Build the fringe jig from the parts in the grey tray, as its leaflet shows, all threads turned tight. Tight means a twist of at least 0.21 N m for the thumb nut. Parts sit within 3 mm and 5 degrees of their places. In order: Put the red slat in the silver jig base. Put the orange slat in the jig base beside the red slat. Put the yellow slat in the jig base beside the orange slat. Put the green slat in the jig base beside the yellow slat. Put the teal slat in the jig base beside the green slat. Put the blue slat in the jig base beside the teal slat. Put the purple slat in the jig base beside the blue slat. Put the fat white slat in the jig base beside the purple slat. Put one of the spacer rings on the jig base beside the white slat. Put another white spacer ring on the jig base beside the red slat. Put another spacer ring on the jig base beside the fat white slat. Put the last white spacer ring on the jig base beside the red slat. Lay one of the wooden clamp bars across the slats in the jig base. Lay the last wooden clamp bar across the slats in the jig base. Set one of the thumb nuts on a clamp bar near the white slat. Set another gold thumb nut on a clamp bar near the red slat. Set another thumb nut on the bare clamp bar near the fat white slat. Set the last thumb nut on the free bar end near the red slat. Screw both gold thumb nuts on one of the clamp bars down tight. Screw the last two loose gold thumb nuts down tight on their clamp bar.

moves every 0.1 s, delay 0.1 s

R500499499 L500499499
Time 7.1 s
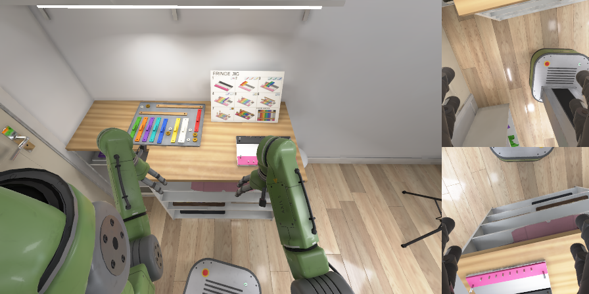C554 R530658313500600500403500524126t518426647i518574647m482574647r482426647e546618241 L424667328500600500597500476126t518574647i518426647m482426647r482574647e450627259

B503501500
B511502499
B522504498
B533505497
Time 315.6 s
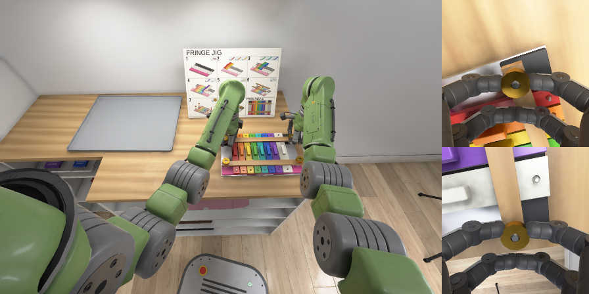C555 R575659374500600499512501599016t521484629i518517629m482505629r482495629e561609299 L505659371500600500537500593019t520517630i518482629m482495629r482505629e475616303

Ri509473481 L501498497500505500500
Rt497518486i509473481
Ri509473481 L501499498t498480486
Ri509473481
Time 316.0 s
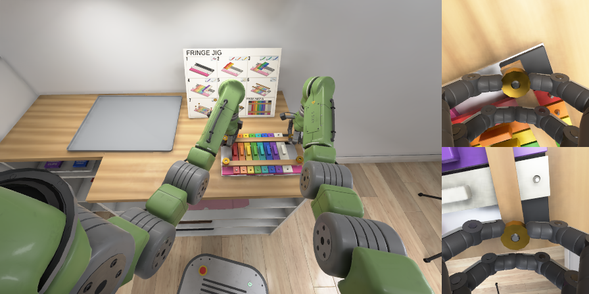C555 R575659374500600499512501599016t520484629i518517629m482505629r482495629e561609299 L505659371500600500540500592019t518517630i518482629m482495629r482505629e475617303

Rt498519487i509473481
Rt498519488i510473481 L501498497500504500500
Ri510473481e503496502 L500498497501508500500t502481488e501505502
Ri510473481 L500498496501514500500
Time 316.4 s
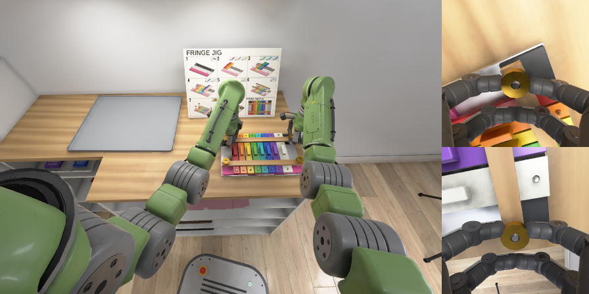C555 R575659374500600499512501599016t521484630i518517629m482505629r482495629e561609299 L505659371500600500546500589019t517517630i518482629m482495629r482505629e475617303

Rt497519486i510473481 L499498495500518501500
Ri510473481 L499499496500517501500
R505498498501501500500i510473481 L499499497500512500500
Ri510473481 L499498497500506500500
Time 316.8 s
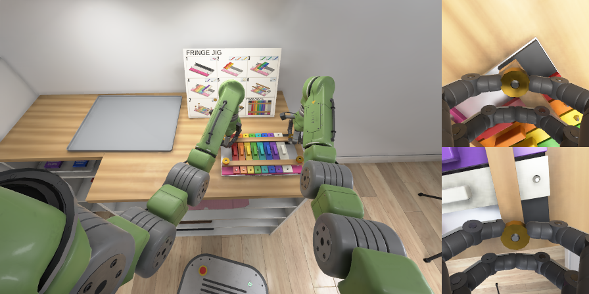C555 R575659375500600500512500599016t521485629i518517629m482505629r482495629e561609299 L504659370500600500562500579019t518517630i518482630m482495629r482505629e474619302

Ri510473481
Ri510473481 L500499498
Ri510473481
Ri511473481
Ri511473481 L500499497500504500500
Ri511473481 L499499497500509500500
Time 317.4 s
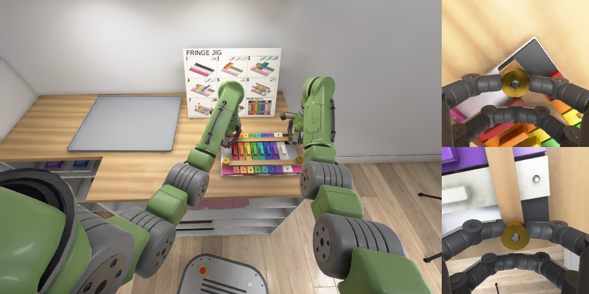C555 R575659375500600500512500599016t521485629i518517629m482505629r482495629e561609299 L504659370500600500564500577019t518517631i518482630m482495629r482505629e474619302

Ri511473481 L498499496500515500500
Rt496518486i511473481 L498499496500519501500
Ri511473481 L498499496500516501500
Ri511473481 L499499497500511500500
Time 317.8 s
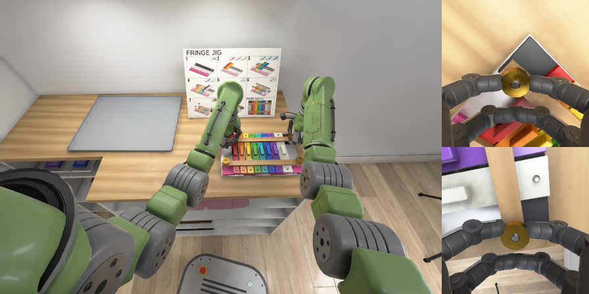C555 R575659375500600500512500599016t521485629i518517629m482505629r482495629e561609299 L504659369500600500579500562019t518517631i518482630m482495629r482505629e474620302

Ri511473480 L500499497500507500500t501480486i499528482
R505497498i512473481
Ri512473480 L500499498
Ri512473480
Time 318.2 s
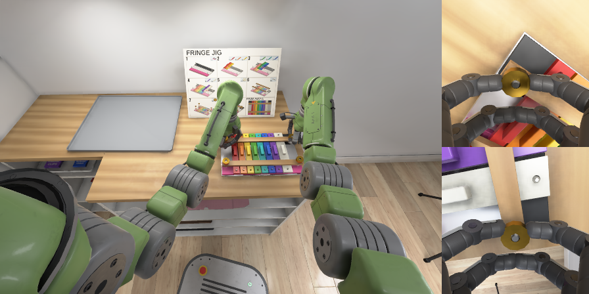C554 R575659375500600500512500599016t521485629i518517629m482505629r482495629e561609299 L503659369500600499582501557019t521517630i518482629m482495629r482505629e474620302

Ri512472480 Lt498480488
Ri512472480 L500498498501504500500
Ri512472480 L499498498501509500500
Ri512473480 L498499497500515500500
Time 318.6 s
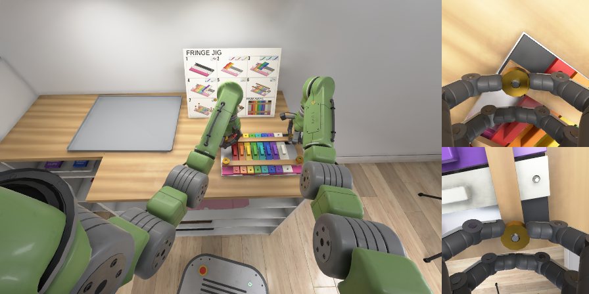C554 R575659375500600500512500599016t521485629i518517629m482505629r482495629e561609299 L503659369500600500586500551019t520517631i518482630m482495629r482505629e474620302

Ri512472480 L497499497500519500500
Ri513472480 L498499497500517500500
Ri513472480 L498499498500512500500t498480485i500528482
Ri513472480
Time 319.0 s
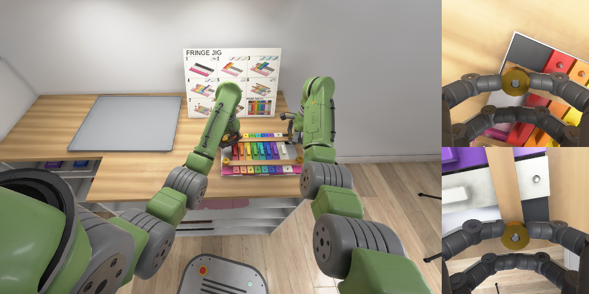C554 R575659375500600500512500599016t521485629i518517629m482505629r482495629e561609299 L502659369500600500594500534020t520518632i518482630m482495629r482505629e473621301

Ri513472480
Ri513473480 L501500497
Ri513473480
Rt497518488i510476484m500479484r500521484 L501499496500501500500t500484489i500523487m500520485r500479484
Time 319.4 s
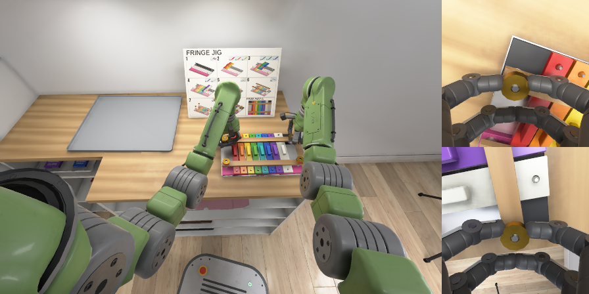C555 R575659374500600500512500599016t521484629i518516629m482505629r482495629e561609299 L502659369500600500595500533018t519517631i518482630m482495629r482505629e473621301

Rt499508496i505490496m500491495r500509495 Lt500493496i500510496m500509495r500491495
R505496498t500500501i500499500m500499500r500501500 L501498496t500501500i500501500m500501500r500499500
Rt501500501i500501500m500501500r500499500 L502498496i500499500m500499500r500501500
Rt501501501 Lt500501500i500499500m500498500r500501500
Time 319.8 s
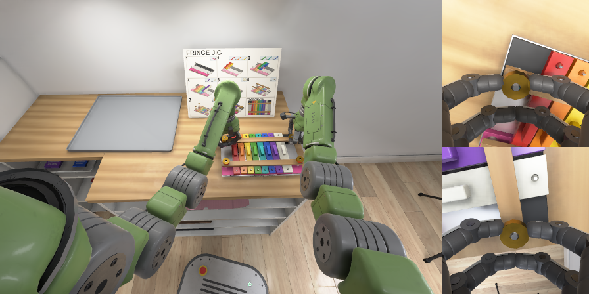C555 R575658375500600500512500599021t521482631i518519631m482506630r482493630e561609299 L502658369500600500595500532023t519519632i518481631m482494630r482507630e473621302

Rt500502500 Lt500501499i500499499m500498499r500502499
Rt500499501i500501499m500503500r500497500 Lt500504499i500497500m500495500r500505500
R502499497t499495502i500502499m500504500r500496500 L501498498500498500500t500509498i500490499m500484500r500516500
R502498497t499495501i500502499 L501498499500495500500t500509500i500488500m500484501r500516501
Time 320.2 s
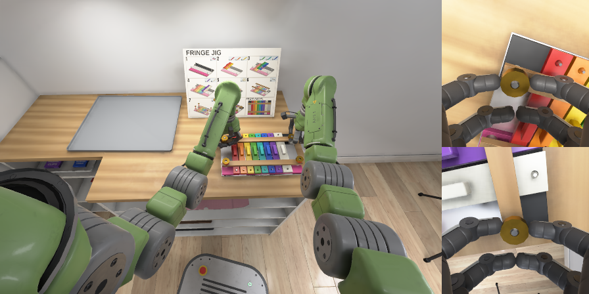C554 R576658375500600500513500599025t522480633i518521630m482509630r482491630e561609300 L502658369500600500594500533031t519523631i518476631m482488630r482512630e473621302

R501496498i500502499 L501496499500492500500t500503500i500492500m500487501
R500493499t499499499 L502492500500489500500t500498500i500499500
R499486499t499498499i500502500m500503500r500497500 L502485500500485500500i500504500
R499480498t499495499i500502501m500509501r500491501 L502480500500483500500i500505500
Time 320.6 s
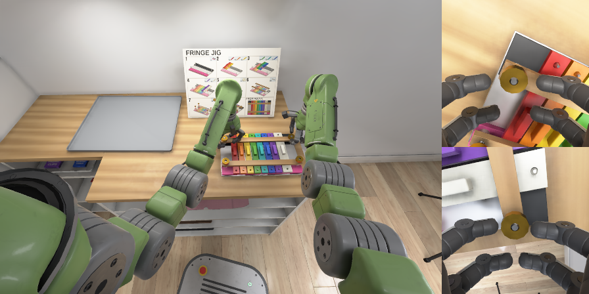C554 R576655375500600500513500599031t521476633i518523629m482511630r482489630e561608300 L503655369500600500588500547040t519526630i518470630m482476630r482524631e473618302

R499482497t499494499i500502501m500514501r500487501 L501483499500488500500i500505500
R499489496500499500500t499495499e500497502 L500489498500494500500e500488500
R499493494499489500500t499498499r500493500e500500501 L499493495500491500500e499488497
R499493492500476500500t499501499 L499494494500481500500
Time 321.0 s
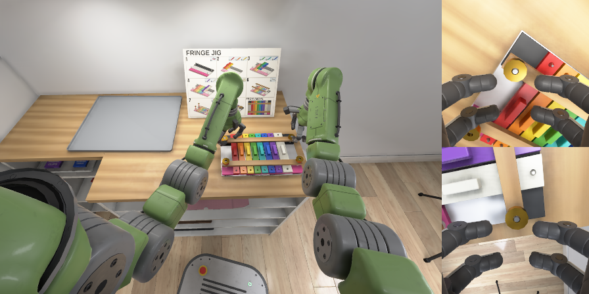C554 R576650373500600500502500600038t519470631i518525630m482524631r482476631e561607300 L503651368500600500578500563035t519525630i518475630m482476630r482525631e473613302

R499495490500464500500t499503499 L498496492500468500500
R499496488500458500500t499504500 L498496491500459500500
R498497488500455500500t500504500 L499496490500454500500
R498498488499454500500 L499497490500453500500
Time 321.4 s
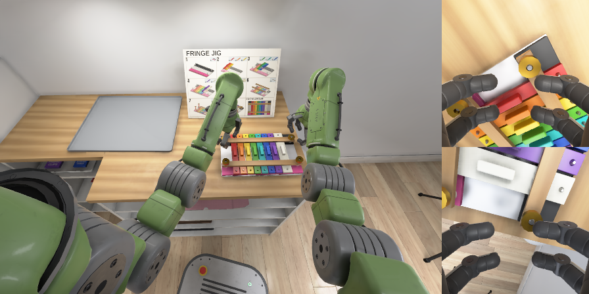C554 R575649369500600501446500584034t518475631i518525630m482525631r482475631e561610297 L503649365500600500530500596034t519525630i518475630m482476630r482525631e472610298

R498499488499454500500 L498498490500453500500
R498498488500455500500 L498499490500453500500
R498499488500455500500 L499499490500453500500
R499499488500454500500 L499499490500453500500
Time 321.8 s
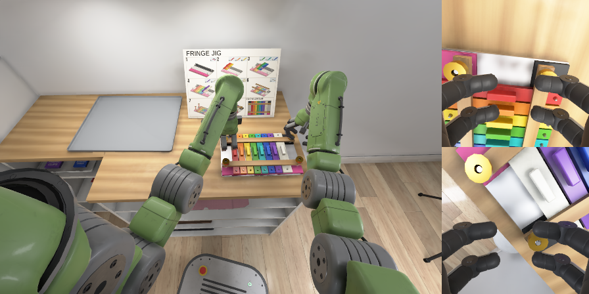C554 R575649365500600500406500534033t519475631i518525630m482525631r482475631e560610293 L502649361500600500463500593034t519525630i518475630m482476630r482525631e471607294

R499500488500454500500 L498499490499453500500
R498499488500454500500 L498500490499453500500
R498499489500455500500 L499500491500453500500
R498499489500455500500e499499496 L499500490500452500500e498496493
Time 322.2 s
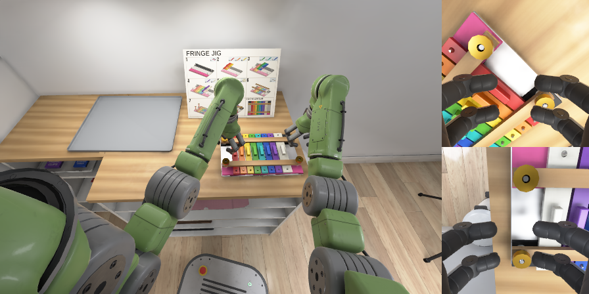C554 R574649361500600500405500469033t519475631i518525630m482525631r482475631e559610289 L502649358500600500413500549034t519525630i518475630m482476630r482525631e469603290

R499500488500454500500e500502497 L498499490500452500500e498502494
R499499488500454499500e500503497 L499499490500453500500e498505495
R498500488500455499500e499503497 L499500491500453500500e499506496
R498499489500455500500e499503497 L498500490500453500500e499506496
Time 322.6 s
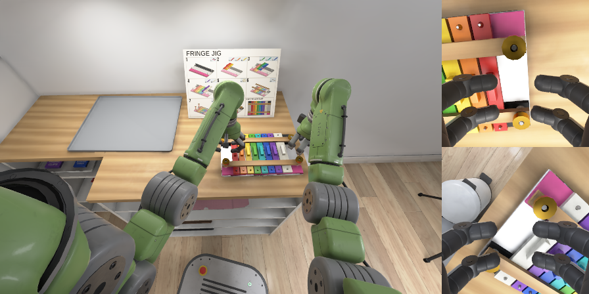C554 R574649357500600500437500423033t519475631i518525630m482525631r482475631e559611285 L502649355500600500400500492034t519525630i518475630m482476630r482525631e468604287

R498500488500454500500e500503498 L498500490500453500500e498505495
R498499488500454500500e500503498 L499500490500453500500e498505495
R498500488500454500500 L499500490500453500500e499506496
R498500488500455500500e499500495 L498499491500453500500e498506496
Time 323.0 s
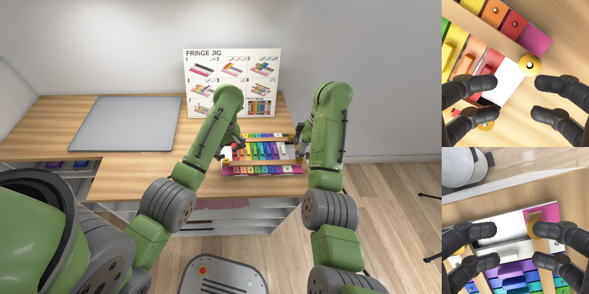C554 R573649352500600500497500400033t519475631i518525630m482525631r482475631e558613281 L501649351500600500427500431034t519525630i518475630m482476630r482525631e467607284

R499499488500455500500e499502496 L498499491500452500500e498504495
R499499489500454500500e500504497 L499500490500452499500e498504495
R498500489500454500500e500503497 L499500490500452500500e498503494
R498500488500454500500e499502496 L499499490500453500500e498504495
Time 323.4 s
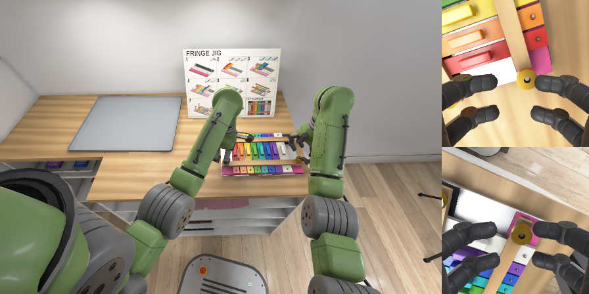C554 R573649348500600500558500419033t519475631i518525630m482525631r482475631e558614278 L501649347500600500487500401034t519525630i518475630m482476630r482525631e466608281

R498500488500454500500 L499499490500453500500
R499499488500455500500 L498500490500453500500e498504495
R499499489500459500500e499497494 L498500490500452500500e498506496
R499499491500464500500e500501497 L498500491500453500500e498505495
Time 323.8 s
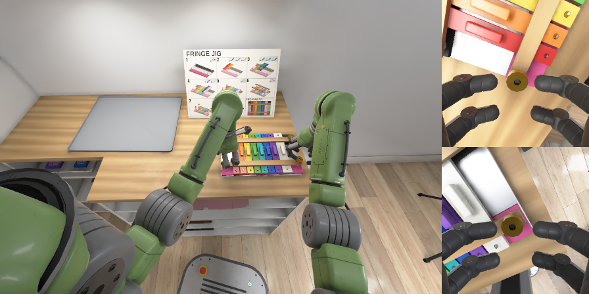C554 R572649344500600500597500475033t519475631i518525630m482525631r482475631e557614273 L500650343500600500559500419034t519525630i518475630m482476630r482525631e465610279

R499500494500474500500 L499500492500457500500e498500495
R499500495500483500500e500501498 L499500492500462500500e498500495
R499500497500492501500e500501499 L499499494500472500500e498500497
R499499498500497500500 L499499496500482500500
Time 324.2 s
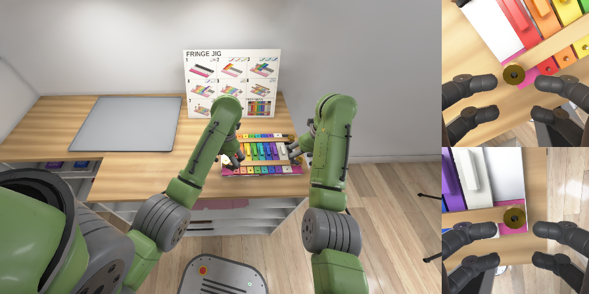C554 R572650342500600500600500496033t519475631i518525630m482525631r482475631e557615271 L500650341500600500588500453034t519525630i518475630m482476630r482525631e464611276

hold
L500500498500497500500
hold
hold
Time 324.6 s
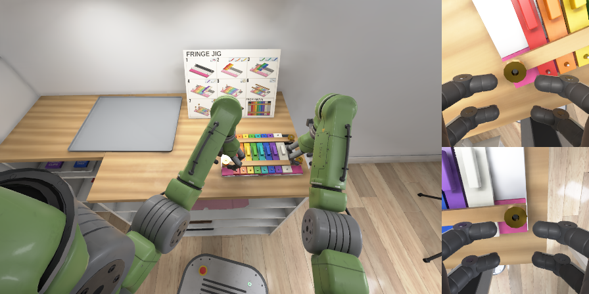C554 R572650342500600500600500497033t519475631i518525630m482525631r482475631e556615271 L500650340500600500592500460034t519525630i518475630m482476630r482525631e464610276

hold
hold
R500499500 L499500500
R499500500 L498500500
R499500500
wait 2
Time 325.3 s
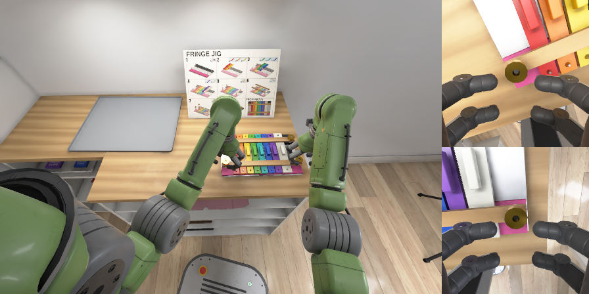C554 R572650342500600500600500497033t519475631i518525630m482525631r482475631e556615272 L500650341500600500592500460034t519525630i518475630m482476630r482525631e464610276

hold
R500501499500502500500 L500502499
R499504499500504500500 L500505499
R499509499500508500500e500504499 L500509498500501499500
R498513499500511500500e499504497 L500513498
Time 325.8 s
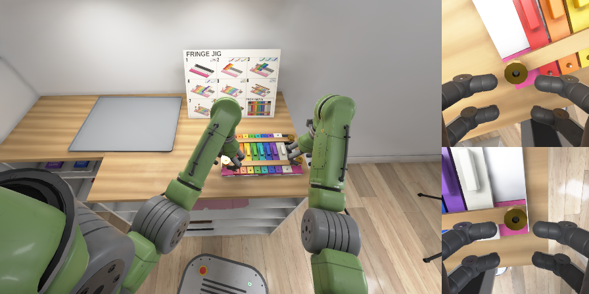C554 R572653342500600500599500489033t519475631i518525630m482525631r482475631e556616271 L500653340500600500591500460034t519525630i518475630m482476630r482525631e464612276

R498514499500509500500 L499515498
R499513499 L499513499
R500509499501501500500 L500509499
R500506499e500501498 L500506499
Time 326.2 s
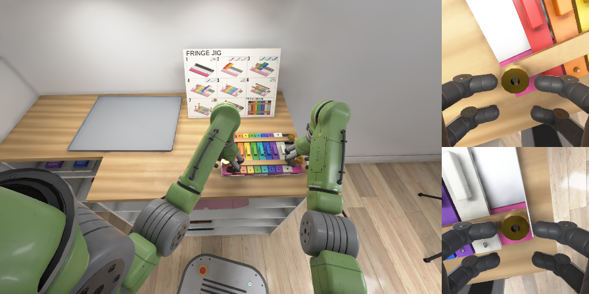C554 R572657342500600500598500482033t519475631i518525630m482525631r482475631e556618270 L500657340500600500591500460034t519525630i518475630m482476630r482525631e464615275

hold
R499500499500500500500
hold
hold
R500499499500502500500t500502500i500498501m500497500r500503500 L499499500500501500500t500498500i500502500m500503500r500497500
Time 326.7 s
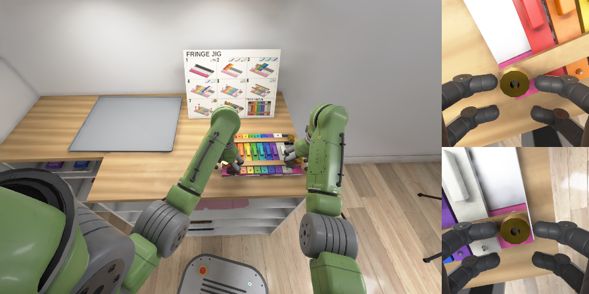C554 R571658342500600500598500482033t519475631i518525630m482525631r482475631e556618270 L500659340500600500591500460034t519525630i518475630m482476630r482525631e463616275

R500499499500503500500t500508500i500492501m500491500r500505500 L499499500500503500500t500492500i500508500m500508500r500492500
R499499499500505500500t500510500i500490500m500493500r500505500 L499499500500505500500t500497501i500502500m500502500r500498500
R498499499500506500500t500503500i500495500m500495500r500505500e500496500 L498499500500506500500t500498499i500504498m500504498r500496498e501501502
R498500499500509500500t500496499i500500499m500496500r500505500e500497500 L498499500500509500500t500498498i500507497m500506497r500494497e500498501
